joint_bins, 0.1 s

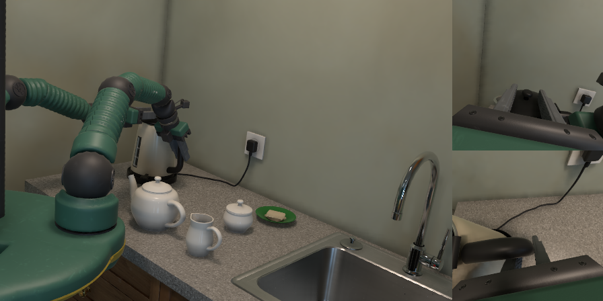R joints -9 60 -29 49 10 46 22, 763 -307 1027, 43 -29 -85, -48 -87 6, 23. L joints -13 67 24 51 -33 -20 9, 822 -182 1150, 81 -58 -7, -58 -81 -1, 47. Torso joints 673. Base. Camera -1015 -532 1589, 96 4 -28, 8 -99 12

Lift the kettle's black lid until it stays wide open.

128 128 128 128 128 128 128 0 128 131 130 123 123 131 131 109 128 128 128 128
